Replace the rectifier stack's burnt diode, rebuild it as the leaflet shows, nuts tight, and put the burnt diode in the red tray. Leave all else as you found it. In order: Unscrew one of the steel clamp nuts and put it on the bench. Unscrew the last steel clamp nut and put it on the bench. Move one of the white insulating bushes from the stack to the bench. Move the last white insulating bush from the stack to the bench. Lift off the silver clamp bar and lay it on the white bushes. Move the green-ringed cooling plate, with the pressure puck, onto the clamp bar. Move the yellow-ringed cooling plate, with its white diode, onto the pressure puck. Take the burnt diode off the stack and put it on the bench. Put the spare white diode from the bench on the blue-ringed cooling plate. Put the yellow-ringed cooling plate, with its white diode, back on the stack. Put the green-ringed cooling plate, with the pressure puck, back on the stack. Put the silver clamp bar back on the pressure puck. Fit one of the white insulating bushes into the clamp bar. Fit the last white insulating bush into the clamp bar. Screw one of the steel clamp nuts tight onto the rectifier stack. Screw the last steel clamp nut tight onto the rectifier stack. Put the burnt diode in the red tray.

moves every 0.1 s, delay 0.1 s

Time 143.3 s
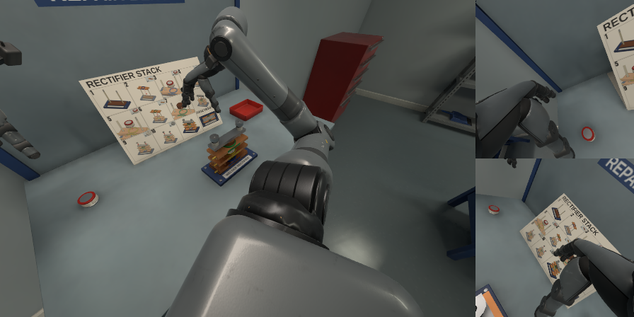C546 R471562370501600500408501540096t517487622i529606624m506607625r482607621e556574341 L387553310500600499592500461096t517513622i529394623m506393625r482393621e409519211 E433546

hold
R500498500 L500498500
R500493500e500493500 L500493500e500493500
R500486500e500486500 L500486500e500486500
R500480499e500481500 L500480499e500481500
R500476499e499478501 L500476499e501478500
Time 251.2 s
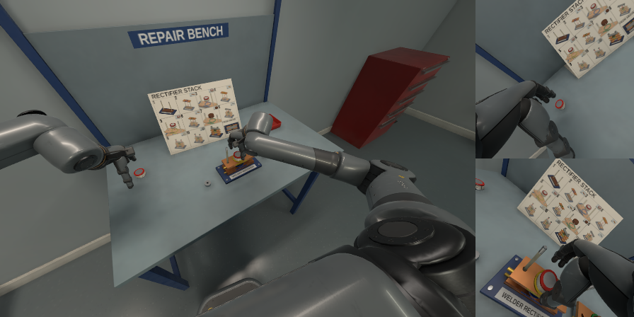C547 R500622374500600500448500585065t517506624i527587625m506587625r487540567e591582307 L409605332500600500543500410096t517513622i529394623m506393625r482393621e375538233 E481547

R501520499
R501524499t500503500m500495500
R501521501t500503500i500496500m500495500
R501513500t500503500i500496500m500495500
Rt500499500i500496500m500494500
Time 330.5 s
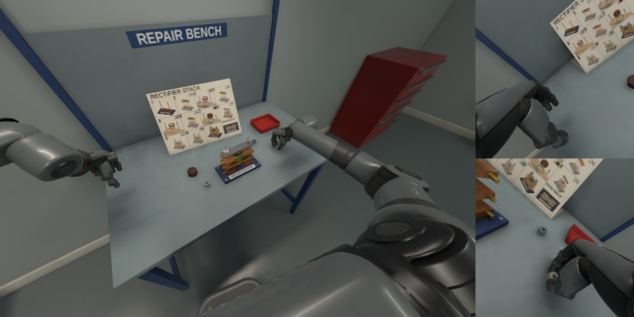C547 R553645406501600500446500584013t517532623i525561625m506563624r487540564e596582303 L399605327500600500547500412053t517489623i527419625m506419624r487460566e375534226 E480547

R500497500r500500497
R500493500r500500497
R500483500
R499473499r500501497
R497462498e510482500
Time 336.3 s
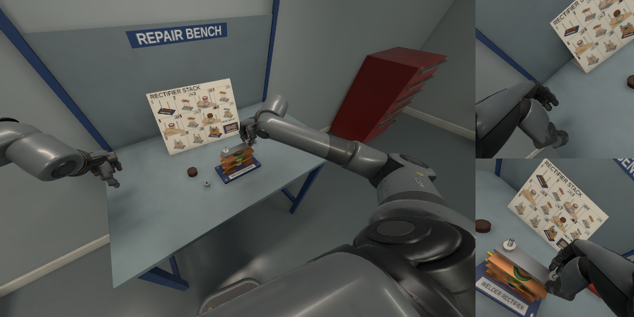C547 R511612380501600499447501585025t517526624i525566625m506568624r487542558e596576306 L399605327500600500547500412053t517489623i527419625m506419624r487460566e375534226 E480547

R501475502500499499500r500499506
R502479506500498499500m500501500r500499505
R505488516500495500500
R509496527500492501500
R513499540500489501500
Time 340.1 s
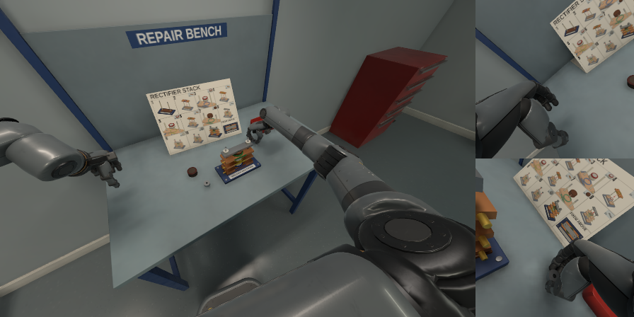C547 R523644417500600500420500560020t517528623i525564625m506565624r487540563e568581320 L399605328500600500547500412053t517489623i527419625m506419624r487460566e375534226 E480547

R500497500r500500497
R500493500
R500483499m500495498r500501497e509492502
R500472499
R498460497t502511497i499493498r500501498
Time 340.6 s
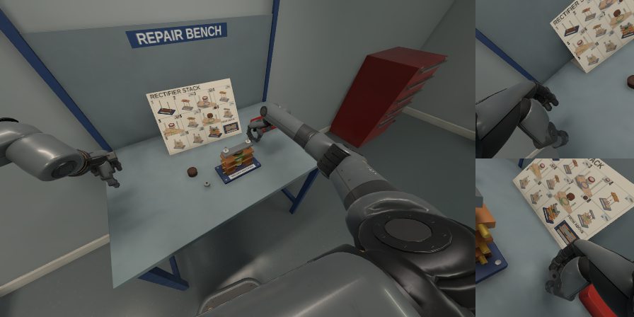C547 R523639416500600500420500560020t517528623i525564625m506565624r487541559e570580320 L399605327500600500547500412053t517489623i527419625m506419624r487460566e375534226 E480547

R496453494r500501499
R493450490r500501499
R490452485500499500500t501513497i499492498m500494498r500501499
R485456478500496500500t501514496r500501499
R482461473499492500500t502515496i499491497m500493497
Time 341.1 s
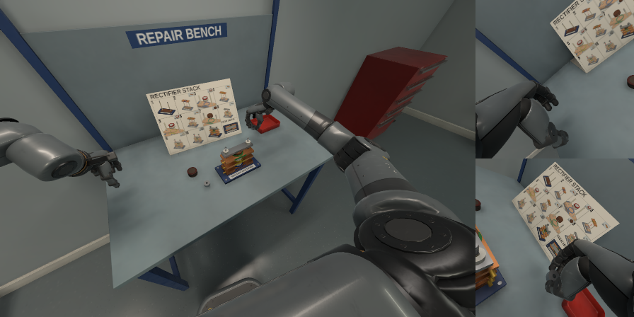C547 R519615411500600501419500559019t517529623i525564625m506565624r487542557e578573319 L399605327500600500547500412053t517489623i527419625m506419624r487460566e375534226 E480547

R479469468499487500500
R476476465499484500500
R474484462499483500500
R472489459500482500500e505498498
R471495457500483500500
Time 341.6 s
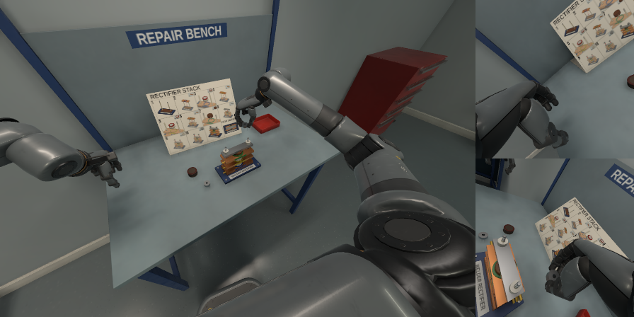C547 R507601393500600500407500537019t517528623i525563625m506564624r486543556e583570318 L399605327500600500547500412053t517489623i527419625m506419624r487460566e375534226 E480547

R470498457499484500500
R470500457499484500500
R471500459499485500500
R477501467499489500500
R484500476499492501500t501513496i499493498m500495498
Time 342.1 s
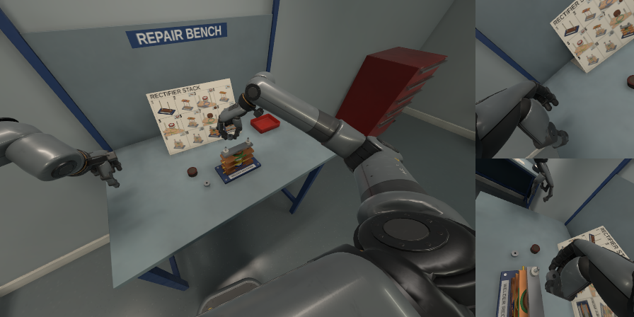C547 R490600369501600500400501508019t517528623i525563625m506564624r486543556e583572317 L399605327500600500547500412053t517489623i527419625m506419624r487460566e375534226 E480547

R492500488t501511497i500494498m500496498
R498500496500498500500m500496499
R500500500
hold
hold
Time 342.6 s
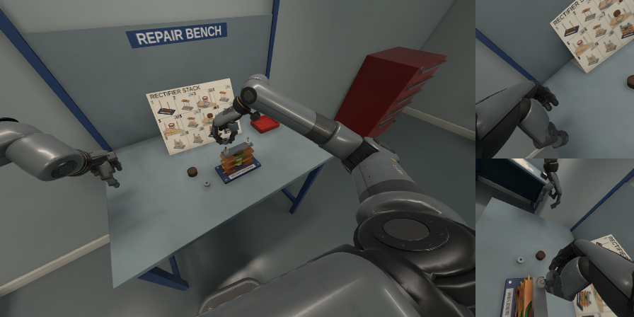C547 R488600366500600500400500504020t517528623i525564624m506565624r486543556e582573317 L399605327500600500547500412053t517489623i527419625m506419624r487460566e375534226 E480547

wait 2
R500501500
R500503500499501501500
R501505499499501502500
R501505499
R500504499500500501500
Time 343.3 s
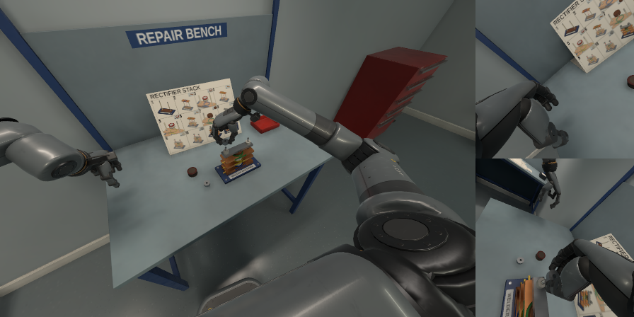C547 R488601366499600499400499505020t517528623i525564624m506565624r486543556e583574317 L399605327500600500547500412053t517489623i527419625m506419624r487460566e375534226 E480547

R500504499500500501500
R500505499
R500506500
R500505500
R500505500
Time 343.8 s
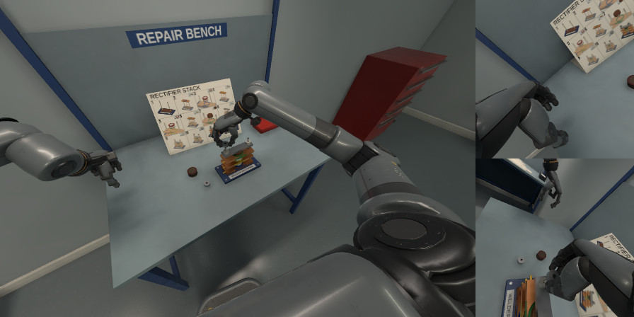C547 R488604366498600499400498505020t517528623i525564624m506565624r486543556e583575316 L399605327500600500547500412053t517489623i527419625m506419624r487460566e375534226 E480547

R500505500
R500505500
R500504499
R500505499
R500505500
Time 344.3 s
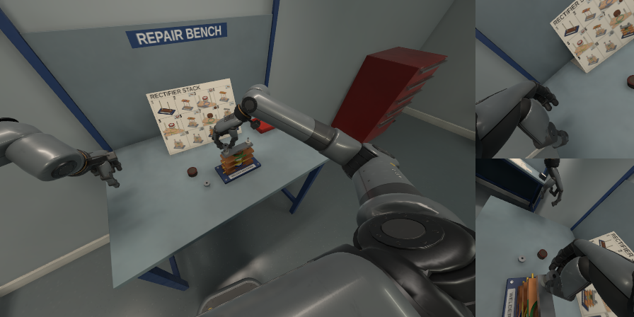C547 R488607366498600499400498505020t517528623i525564624m506565624r486543556e583576315 L399605327500600500547500412053t517489623i527419625m506419624r487460566e375534226 E480547

R500505500
R500504500
Rm500495498
R500500500t501514496i499493498m500494497
hold
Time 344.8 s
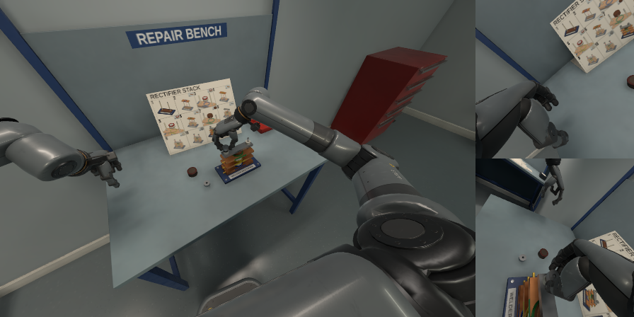C547 R488608366497600499400497505019t517528623i525564624m506564624r486543556e583577315 L399605328500600500547500412053t517489623i527419625m506419624r487460566e375534226 E480547

hold
hold
hold
hold
R500500500500522500500t501510498i500494499m500496499
R500500500500544500500
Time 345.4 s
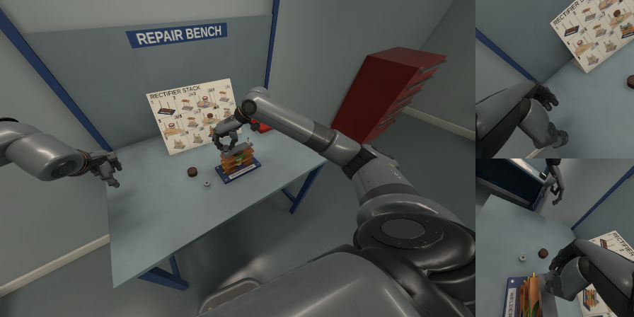C547 R488608366498600499401498517019t517528623i525564625m506564624r486543556e585577314 L399605327500600500547500412053t517489623i527419625m506419624r487460566e375534226 E480547

R499500499500553500500t501511497
R499501499500554501500t502512497i499492498m500494498e496517494
R499501500500555501500t502514496i499491497m500493497
R499501500500551501500
R499500500500533500500
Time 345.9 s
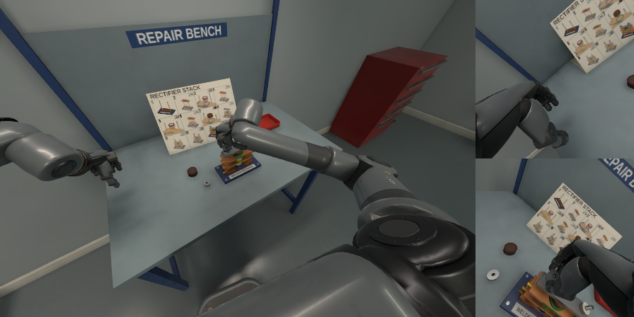C547 R488608366498600501450498587019t516529623i525564625m506565624r486543556e585583312 L399605327500600500547500412053t517489623i527419625m506419624r487460566e375534226 E480547

Rt503515496
hold
R500500500501500500500t503510498i500494499m500495499
hold
hold
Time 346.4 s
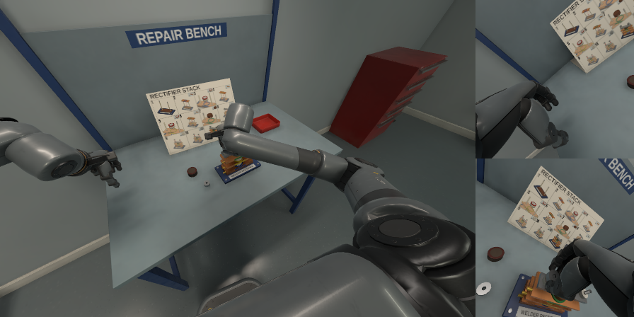C547 R488608366498600502468497595019t517528624i525564625m506564624r486543556e579586313 L399605327500600500547500412053t517489623i527419625m506419624r487460566e375534226 E480547

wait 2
R500501500498500499500t501506499i500497499m500498499
R499501502497500498500t500501500i500501500m500501500
R499501503t500499500
R499501505t500499500i500502500m500502500
R499500507t500499500i500503500m500502500
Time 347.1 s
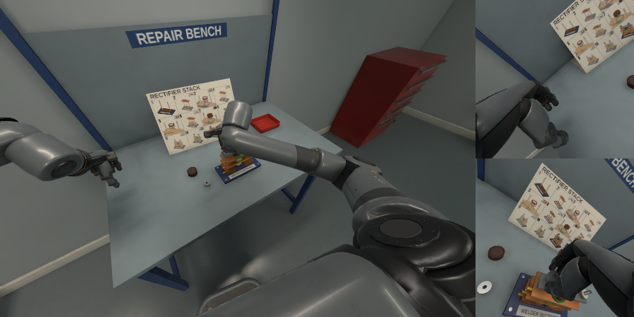C547 R487608367500600500468500595023t516525624i525564625m506565624r486543556e578585314 L399605328500600500547500412053t517489623i527419625m506419624r487460566e375534226 E480547

R498500507t500499499i500503500m500503500
R493501506501497500500t501499499i501506500m500504500r500499504
R487501505501494500500t501502499i500504500r500499505
R486500507500492500500t502505499r500499505
R488499511500492500500t502508499r500499505
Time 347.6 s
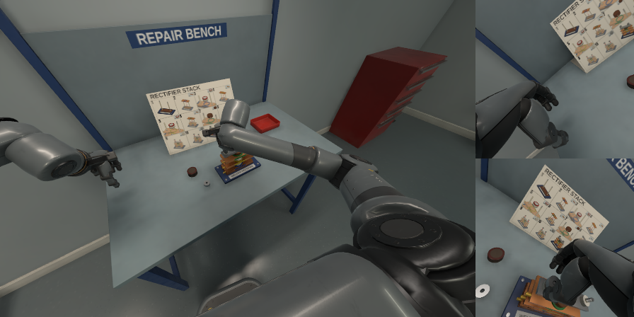C547 R484608369500600500464500593038t516516624i526570625m506570624r487542560e576585315 L399605328500600500547500412053t517489623i527419625m506419624r487460566e375534226 E480547

R494499515500492500500t501510499r500499505
R500500516501492501500t499511499
R508500514501493501500t497509499
R513500510500493500500t495505499r500500501
R516500504500492500500t495500500 L502499500
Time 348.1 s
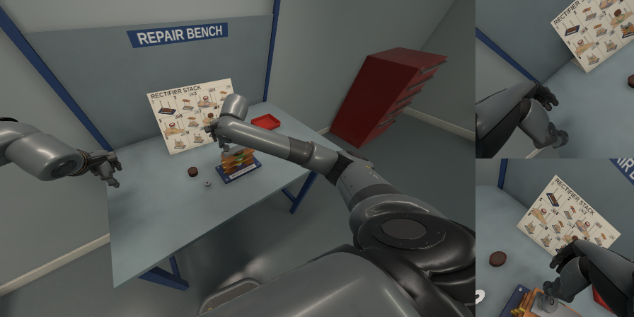C547 R482608374500600500451500587027t521527623i526571625m506570624r487541566e575583317 L399605328500600500547500412053t517489623i527419625m506419624r487460566e375534226 E480547

R516501496500492500500t496496500
R511500490501492500500t498494501
R505501485500492500500t499491502
R498501483500492500500t500489502
R493501483500492500500t502490502 L499500499
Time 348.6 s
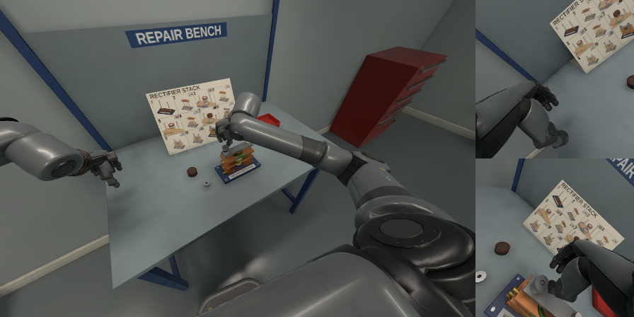C547 R488608372500600500439500579025t513529622i526571625m506570624r487540567e582582314 L399605327500600500547500412053t517489623i527419625m506419624r487460566e375534226 E480547

R487500486500492500500t505493501
R483499491500492500500t506498501
R481499497500492501500t506502500 L498500499
R483499504500492501500t505506500
R488500510500493500500t503509499
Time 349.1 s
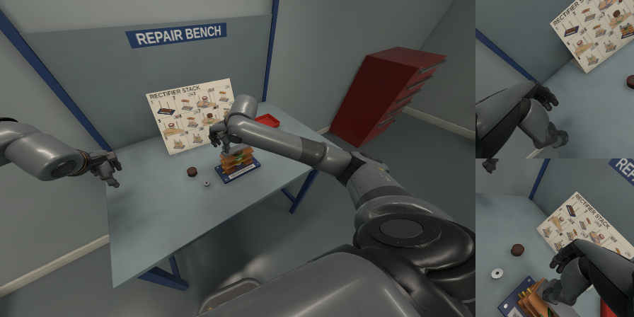C547 R482608367500600500428500569041t516513624i526571625m506570624r487540567e580582315 L399605327500600500547500412053t517489623i527419625m506419624r487460566e375534226 E480547

R495499514500493500500t501510499 L501501502
R502499515500492500500t498510499
R508499514501492500500t496507499 L501500501
R514501509500493500500t494503500
R517501503500493501500t494498500 L502499501
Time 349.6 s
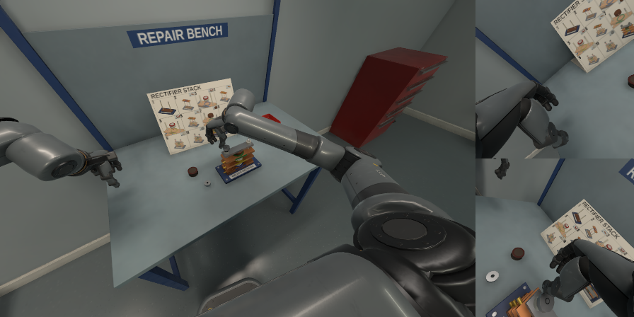C547 R480608373500600500419500558027t522528623i526571625m506570624r487540567e578580317 L399605328500600500547500412053t517489623i527419625m506419624r487460566e375534226 E480547

R516501496500492500500t494494501e515494495
R513502490500492500500t496490502
R507502485500492500500t498486502
R501502481500492500500t501486502
R493500481500492500500t504490501 L499499498
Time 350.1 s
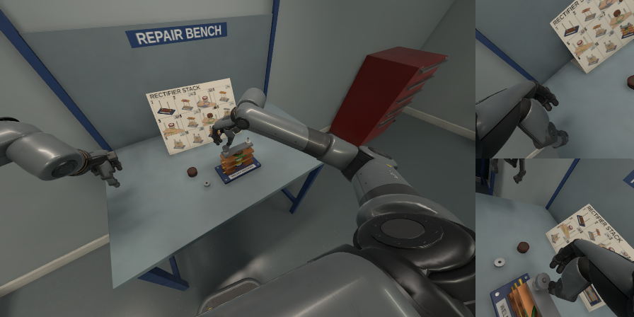C547 R486609370500600500411500545031t511523623i526571625m506570624r487540567e584578314 L399605328500600500547500412053t517489623i527419625m506419624r487460566e375534226 E480547

R487499485500492500500t506496501 L499500498
R483499492500492500500t505500501 L498501498
R483500499499492500500t504504500
R487500506500493500500t502506500
R490500510500493500500t500509499 L501500501
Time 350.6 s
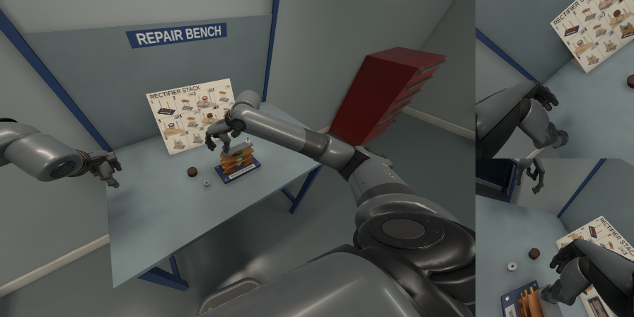C547 R480609365500600500406500533041t519513624i526571625m506570624r487540567e580578316 L399605327500600500547500412053t517489623i527419625m506419624r487460566e375534226 E480547

R497500514500492500500t497510499
R502500517501492500500t495508499
R509501515501492500500t493503499 L501500502
R515501509500492500500t493498500
R519501502500493500500 L502499501
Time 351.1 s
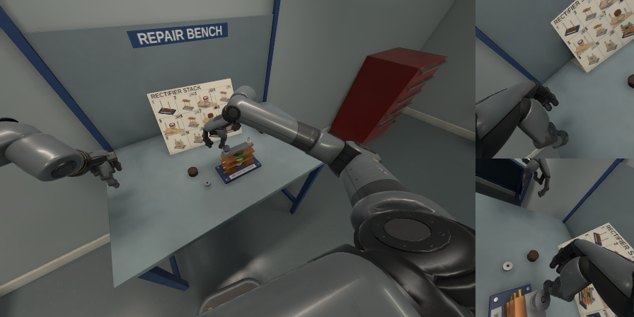C547 R479608370500600500402500519026t519528623i526571625m506570624r487540567e576577319 L399605327500600500547500412053t517489623i527419625m506419624r487460566e375534226 E480547

R518501495500493500500t497493501
R514501488500492500500t500491502
R509501484499493500500t502491502
R504501488499496500500t504494501
R500500494500498500500t505498500
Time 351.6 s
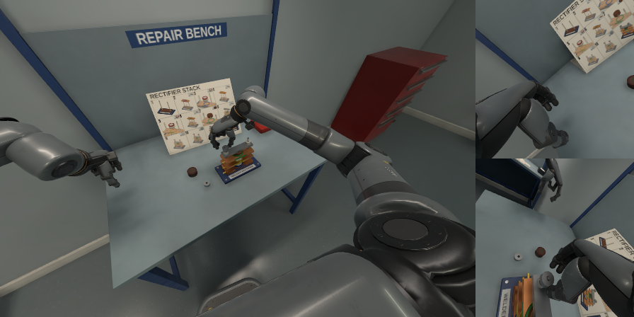C547 R486609367500600500400500506034t511520624i526571625m506570624r487540567e581576317 L399605328500600500547500412053t517489623i527419625m506419624r487460566e375534226 E480547

Rt504500500 L499500499
Rt503502500
Rt502503500
Rt501504500
R498500496t501504500
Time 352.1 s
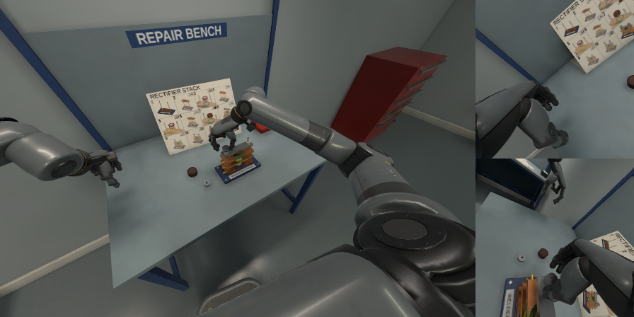C547 R486609366500600500400500504036t517518624i526571625m506570624r487540567e581576317 L399605327500600500547500412053t517489623i527419625m506419624r487460566e375534226 E480547

R494500490t501504500
R489500488t501505499
R484500491t501507499
R482499498t500508499
R483499506t499509499
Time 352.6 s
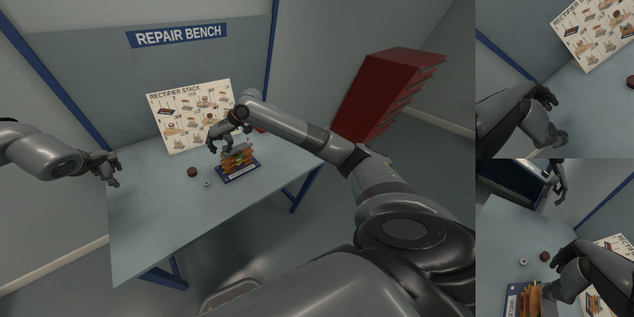C547 R482609363500600500400500504037t518518624i526571625m506570624r487540567e580577317 L399605328500600500547500412053t517489623i527419625m506419624r487460566e374534226 E480547

R488500514t498508499
R495500518t496505499
R503501517t497500500
R510500514t498498500
R515499508t499496500
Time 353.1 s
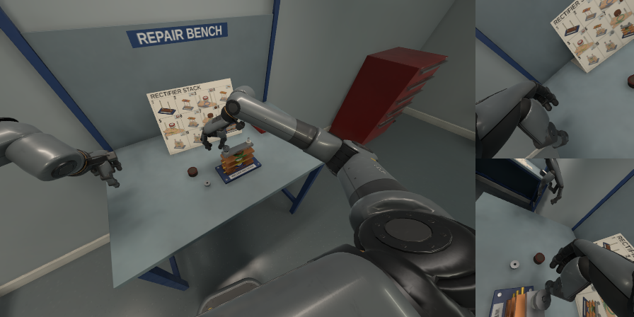C547 R478609368500600500400500504026t517528623i526571625m506570624r487540567e574577320 L399605327500600500547500412053t517489623i527419625m506419624r487460566e375534226 E480547

R518500501t499494501
R516501493t500493501 L501500500
R513501486t502492501
R505500481t504493501 L500499499
R496499480t505497501
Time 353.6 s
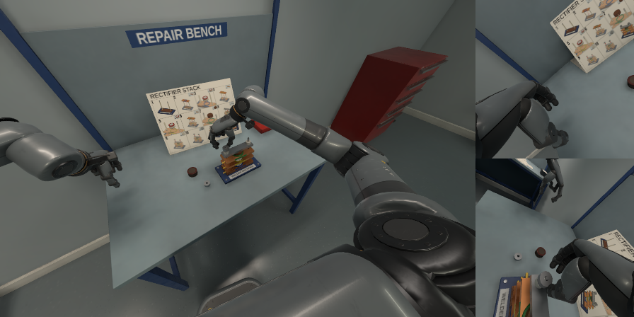C547 R486609367500600500400500504034t513521623i526571625m506570624r487540567e581577316 L399605327500600500547500412053t517489623i527419625m506419624r487460566e375534226 E480547

R488499484t505500501
R484500491t503503500
R483500500t502505500
R484500507t500506499
R489500513t498507499
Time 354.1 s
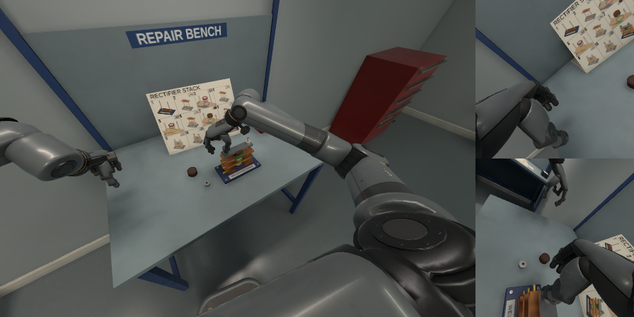C547 R480609363500600500400500504037t522517624i526571625m506570624r487540567e577578318 L399605328500600500547500412053t517489623i527419625m506419624r487460566e375534226 E480547

R496500518t495505499
R504500519t494501500
R511501515t495498500e503494501
R516501509
R520501501t498494501 L502499500
